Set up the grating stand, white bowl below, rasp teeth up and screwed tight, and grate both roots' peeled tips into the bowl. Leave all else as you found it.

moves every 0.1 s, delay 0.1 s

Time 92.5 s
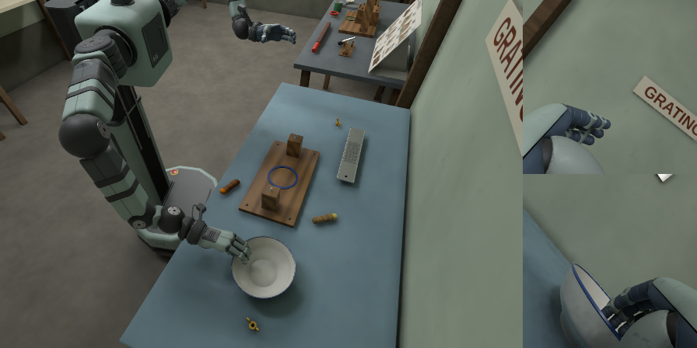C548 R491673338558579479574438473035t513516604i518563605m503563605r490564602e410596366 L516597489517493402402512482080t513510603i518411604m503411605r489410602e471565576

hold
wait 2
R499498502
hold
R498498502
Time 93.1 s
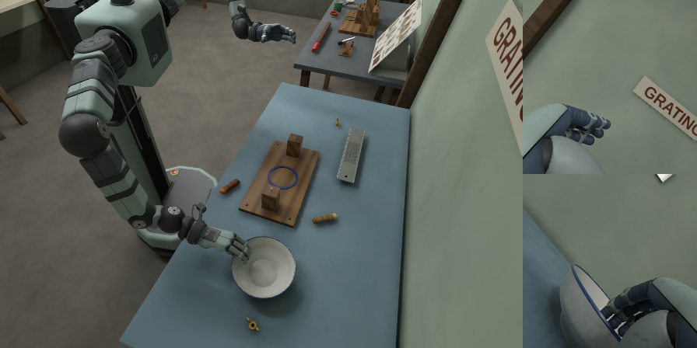C548 R491673339558579479574438473035t513516604i518563605m503563605r490564602e410596366 L516597489517493402402512482080t513510603i518411604m503411605r489410602e471565576

hold
hold
R500482500
R500467500e468483493
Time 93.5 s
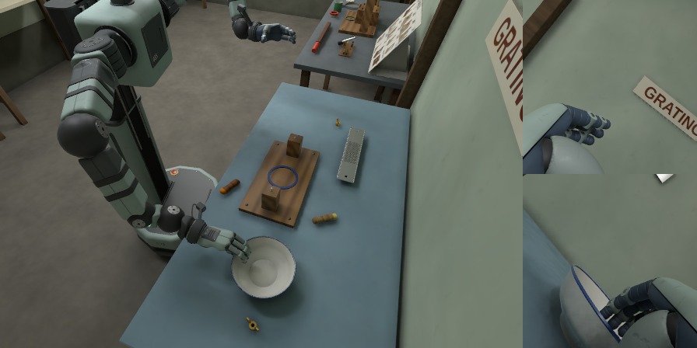C548 R491673339558579479574438473035t513516604i518563605m503563605r490564602e410596366 L516597489517493402402512482080t513510603i518411604m503411605r489410602e471565576

R499464502e457491494 Le501500499
R498471501500501500500e446512497
R501476503500500500500e442535504
R502473504e452540508
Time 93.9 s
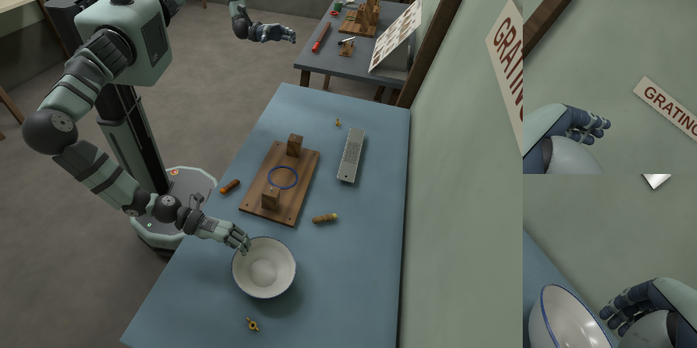C548 R490660338558579478574438472035t513515604i518563605m503563605r490564602e392594364 L516597489517493402402512482080t513510603i518411604m503411605r489410602e471565576

R502465504e469526508
R499458500e479512506
R499455500e487506504
R499458500
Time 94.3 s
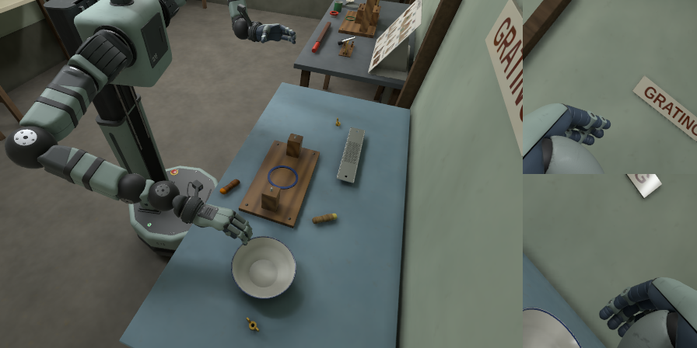C548 R491647339558579478574438472035t513515604i518563605m503563605r490564602e376606367 L516597489517493402402512482080t513510603i518411604m503411605r489410602e471565576

R499473501
R499491501
hold
hold
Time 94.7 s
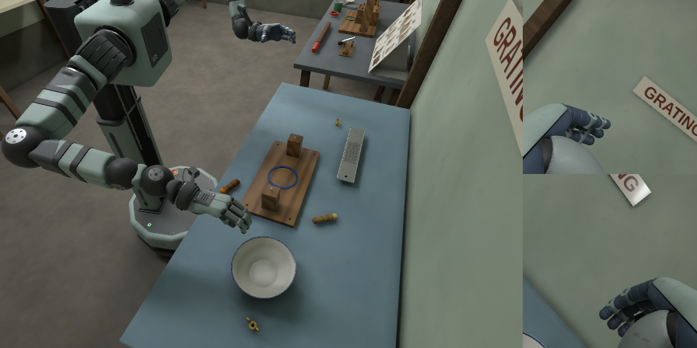C548 R491635339558579479574438472035t513515604i518563605m503563605r490564602e374607368 L516597489517493402402512482080t513510603i518411604m503411605r489410602e471565576

hold
R498499503
R495499506e498497500
R491500509e493495501
